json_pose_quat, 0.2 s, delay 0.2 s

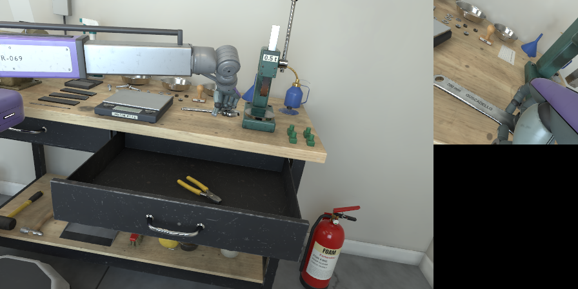R 723 334 964, -12 2 -99, 21 98 0, 3, tips 18 30 104, 18 64 105, 7 32 75, -8 28 69, -16 30 59. Camera 793 -669 1298, -5 91 -40, 99 11 12
{"arm": {"position": [0.723, 0.334, 0.964], "rotation": [0.059, -0.104, -0.993, -0.006], "gripper": 0.003, "thumb": [0.018, 0.030, 0.104], "index": [0.018, 0.064, 0.105], "middle": [0.007, 0.032, 0.075], "ring": [-0.008, 0.028, 0.069], "little": [-0.016, 0.030, 0.059]}}

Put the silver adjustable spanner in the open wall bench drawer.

{"arm": {"position": [0.724, 0.329, 0.973], "rotation": [0.061, -0.104, -0.993, -0.006], "gripper": 0.000, "thumb": [0.019, 0.044, 0.097], "index": [0.022, 0.048, 0.096], "middle": [0.007, 0.032, 0.071], "ring": [-0.008, 0.028, 0.066], "little": [-0.016, 0.031, 0.058]}}
